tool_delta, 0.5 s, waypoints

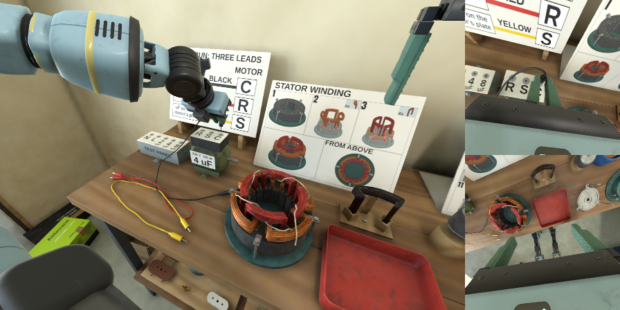R 251 74 202, 0 100 0, 87 0 -50, 110. L -39 241 513, 27 75 60, 91 1 -42, 11. Base. Camera 435, 0 59 81, 100 0 0

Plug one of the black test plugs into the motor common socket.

R500500500 L497500503500500500489
